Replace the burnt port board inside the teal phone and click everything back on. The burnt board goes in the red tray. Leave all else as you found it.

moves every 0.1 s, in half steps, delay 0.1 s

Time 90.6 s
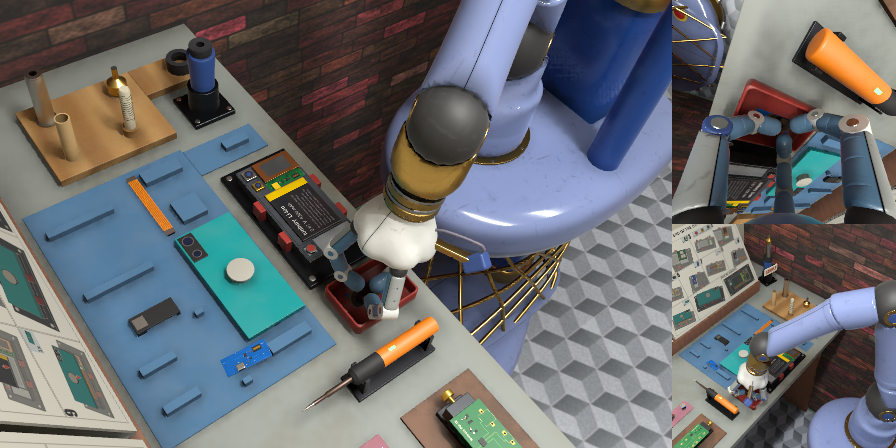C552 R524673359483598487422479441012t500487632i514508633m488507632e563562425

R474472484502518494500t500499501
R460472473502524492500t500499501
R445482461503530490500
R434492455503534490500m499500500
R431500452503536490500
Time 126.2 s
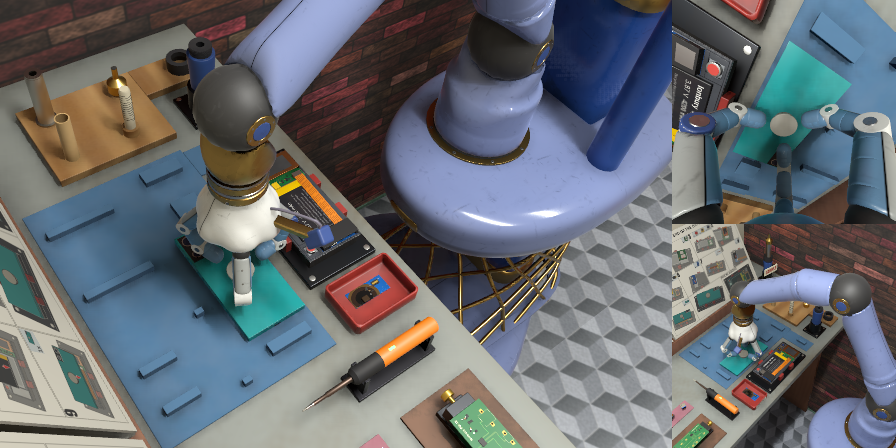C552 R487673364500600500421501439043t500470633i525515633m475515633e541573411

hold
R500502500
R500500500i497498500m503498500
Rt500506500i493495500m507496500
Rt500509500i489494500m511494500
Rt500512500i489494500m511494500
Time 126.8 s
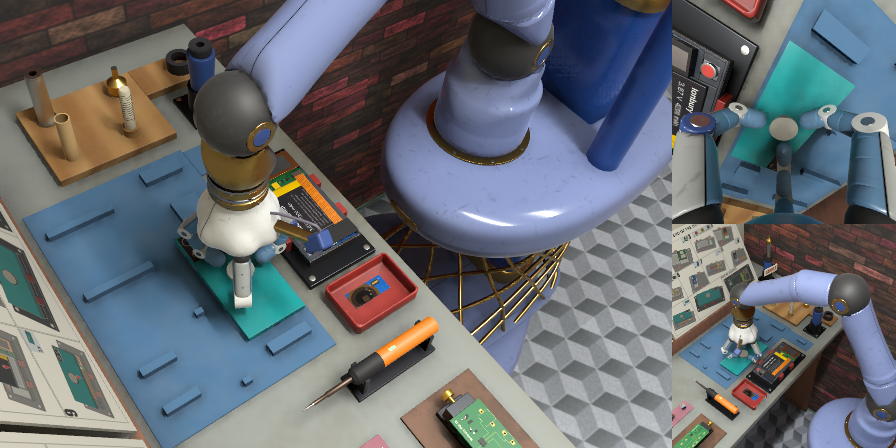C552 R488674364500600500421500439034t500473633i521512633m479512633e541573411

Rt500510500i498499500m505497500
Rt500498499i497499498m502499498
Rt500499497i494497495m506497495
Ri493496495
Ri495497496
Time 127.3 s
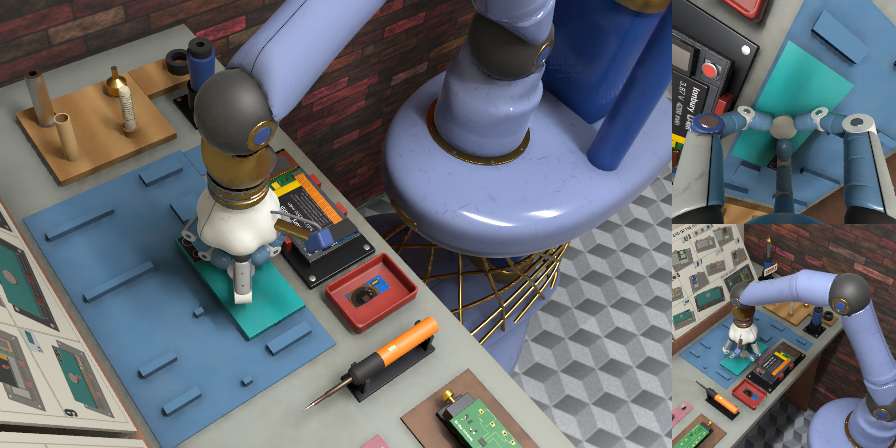C552 R487674364500600500421500439026t500477632i517510633m483510633e541573411

Ri495498498m505498498
Rm504498498
Ri496498499
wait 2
R502498501
R502492501
R499484502t500502499
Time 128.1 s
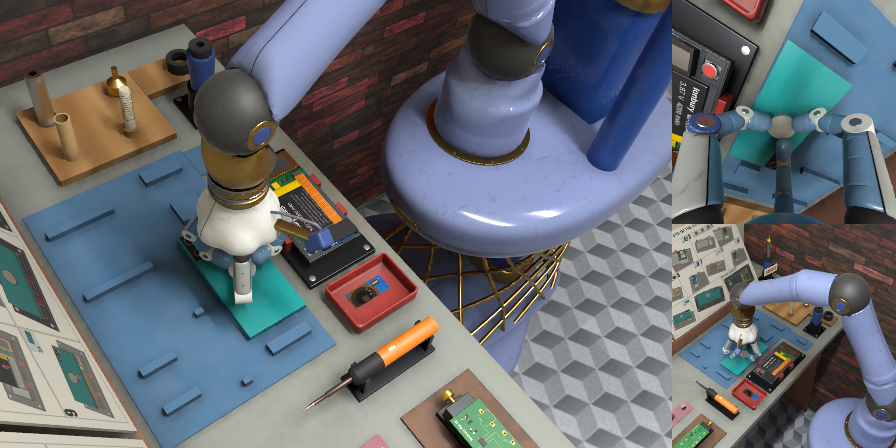C552 R488673364500600500421500439024t500477632i516509632m483509632e541572411

R501474504
R509462513
R516456524i497498498
R529464542
R541476558
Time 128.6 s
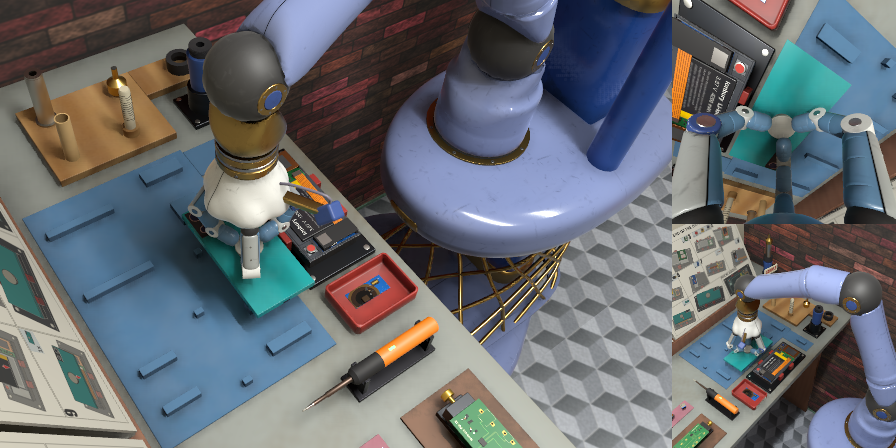C552 R490665367500600500421500439024t500477632i516509633m484509632e545569415

R548488569
R550496571
R542504563
R533508550
R520512531m503497498
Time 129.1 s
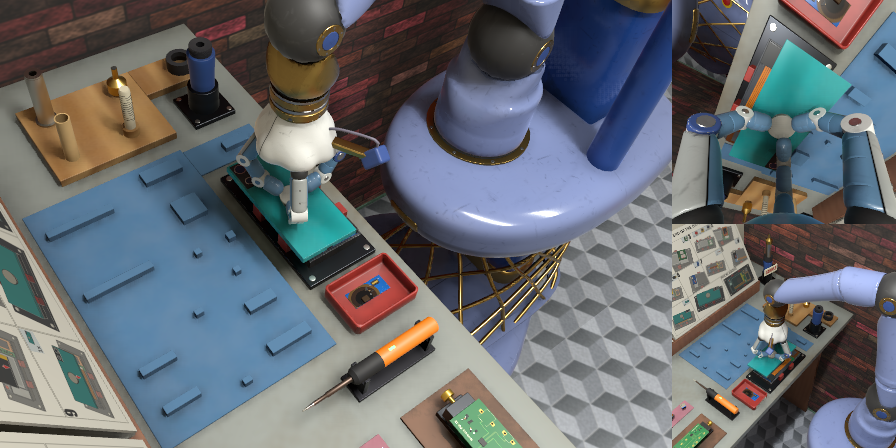C552 R502663384500600499421499439024t500477632i516509633m484509632e557563429

R510510516
R505506506500502500500
hold
R500500500
hold
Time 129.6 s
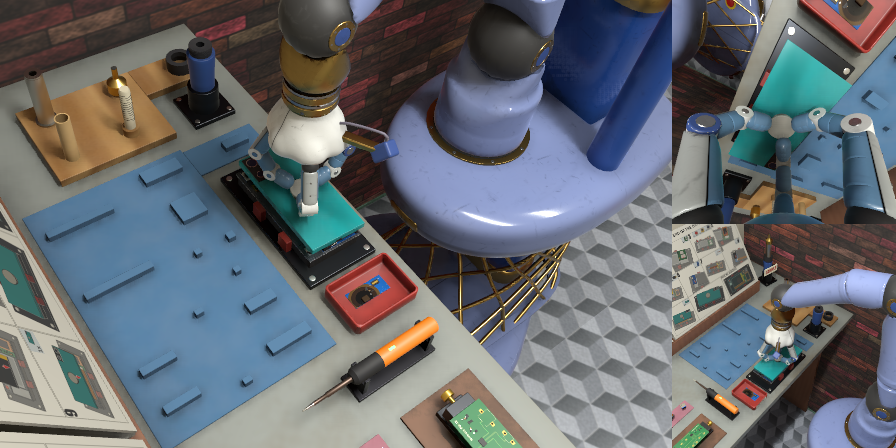C552 R504665388500600499420499440024t500476632i516508632m483509632e559562432

hold
R499504498502498501500
R497508497
R495510496500498500500
R496508499
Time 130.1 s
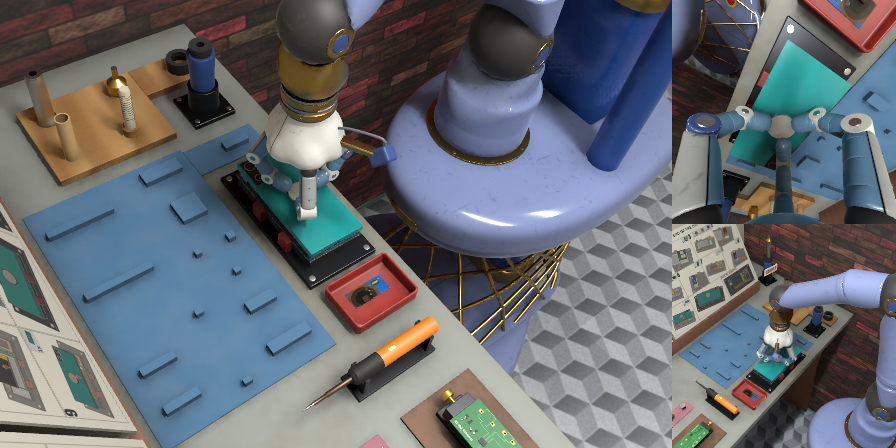C552 R504666387500600500421500439024t500476632i516508632m483509632e558562431

R498508499
R500506500
hold
R500502500
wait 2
R500506500
R500508500
R500512500
R500516500i498498499m502498499
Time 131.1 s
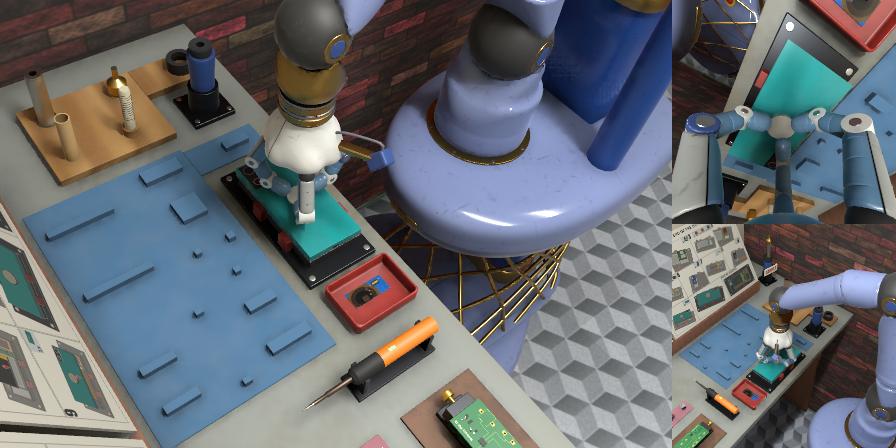C552 R503668387500600500421500438024t500476631i516508632m483508632e557562430

R500518500
R500520500t500502500i496499499m504499499
R500520500
R500520500
hold
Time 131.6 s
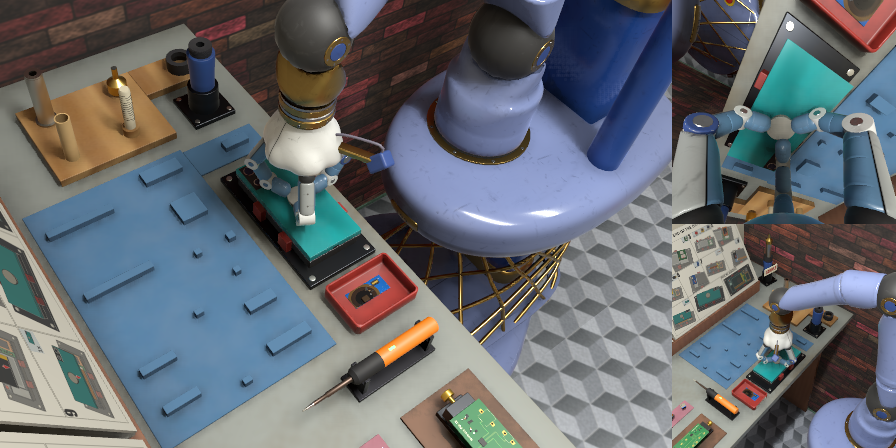C552 R503668387499600500421499438025t500476630i516508630m483508630e557562430

hold
R500512500
R500504500
R500500500
R500498500
R500498500
hold
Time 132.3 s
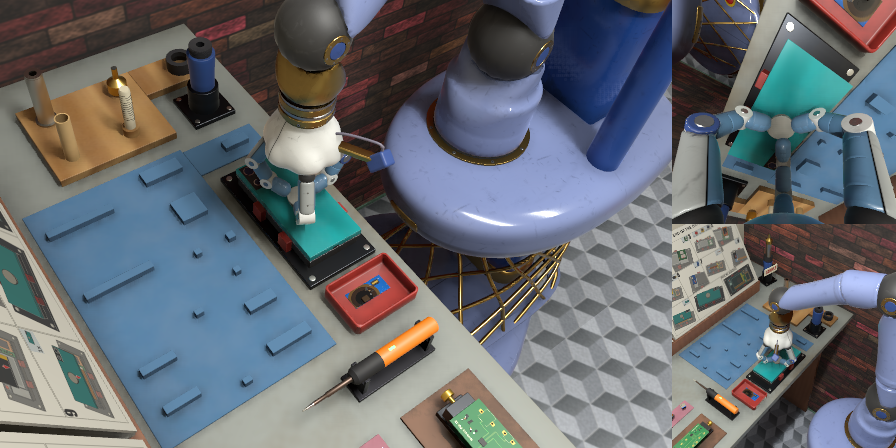C552 R503668387500600500421500438024t500476631i516508632m483509632e557562430

hold
Rt500501500i498499499m502499499
Rt500500499i500500499m500500499
Rt500499500i501501500m499501500
Rt500498500i502501500m498501500
Rt500497500i503502500m497502500
Rt500496500i504503500m496503500
Rt500495501i508505501m493504501
Rt500498501m494504501
R500496500
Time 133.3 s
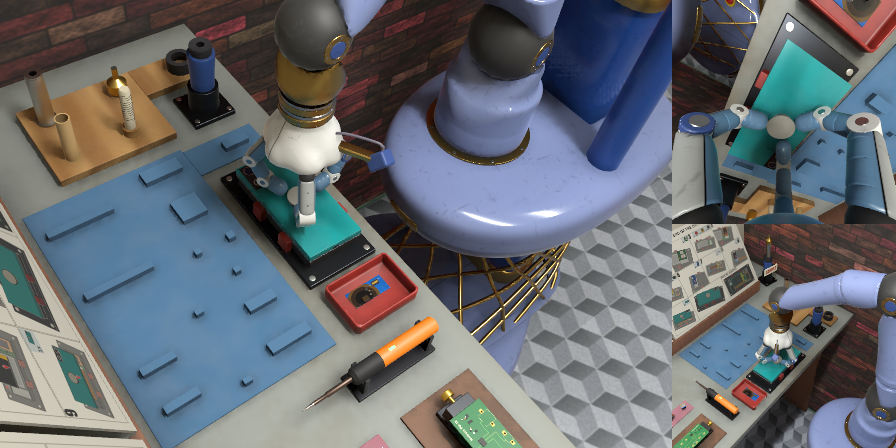C552 R503668387500600500421500438036t500471632i521512632m478512632e557562430

R500490500
R500480500
R502472501
R505458504
R508442507
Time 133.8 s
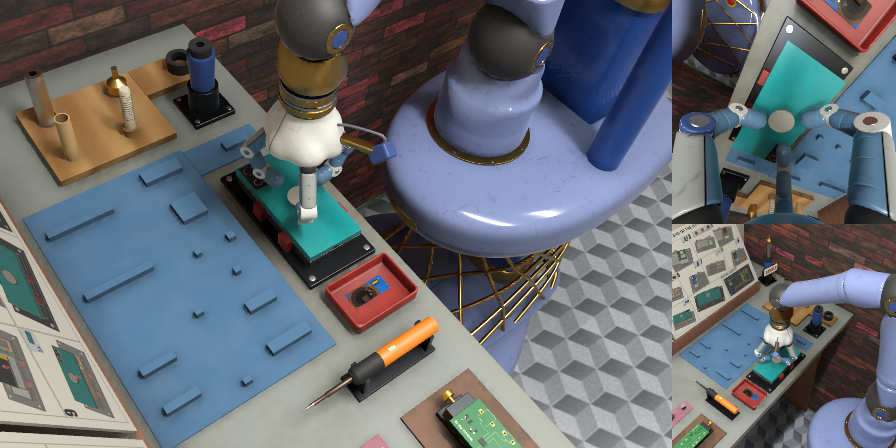C552 R504663387500600500421500438042t500471632i525514633m475514633e560562433

R515432513
R524426518
R527432521
R525444520
R519460514
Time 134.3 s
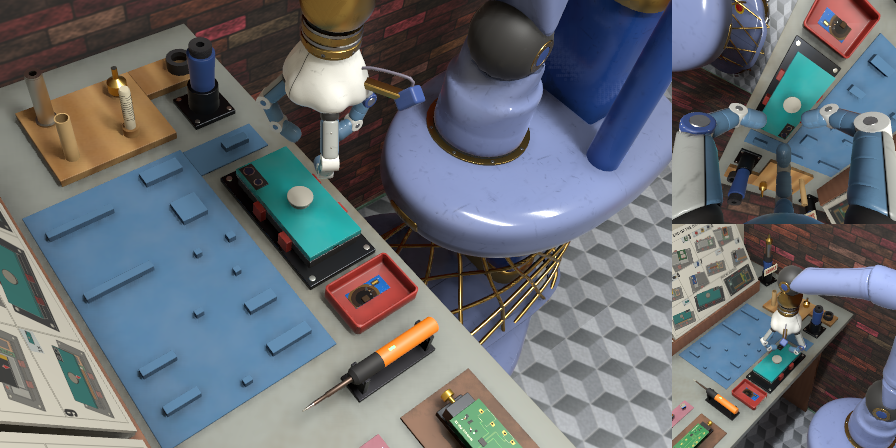C552 R508647390499600499421499438042t500471632i525514633m475514633e568560441

R512476510
R507488506
hold
R500498500
hold
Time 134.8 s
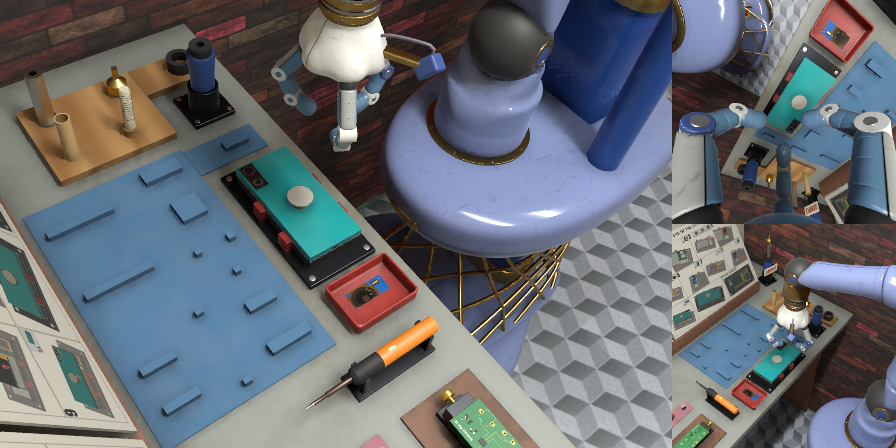C552 R511640393500600500421500438042t500471632i525514633m475514633e571560445

hold
hold
hold
hold
hold
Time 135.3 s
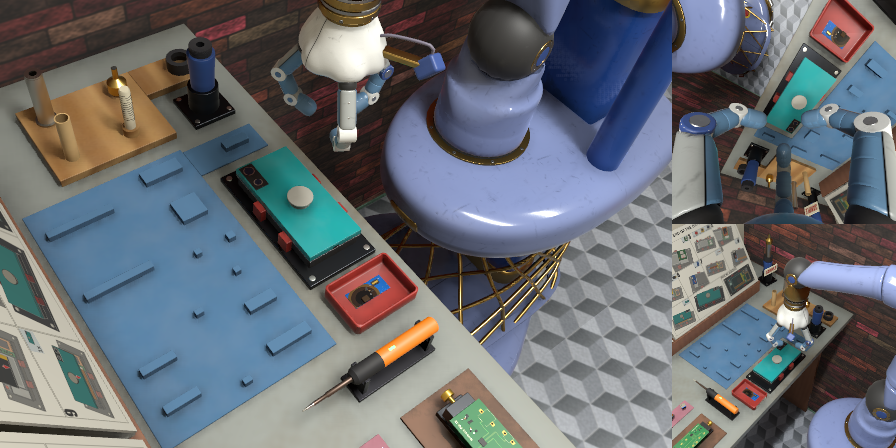C552 R511640393500600500421500438042t500471632i525514633m475514633e571560445

hold
hold
hold
hold
hold
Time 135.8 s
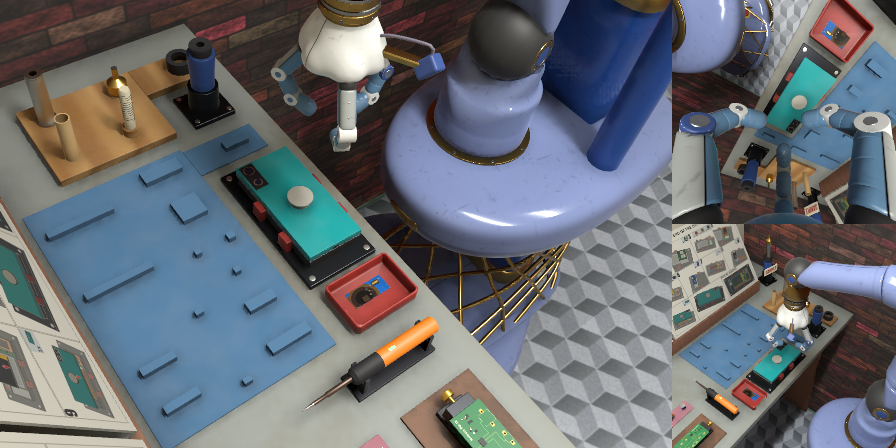C552 R511640393500600500421500438042t500471632i525514633m475514633e571560445

done
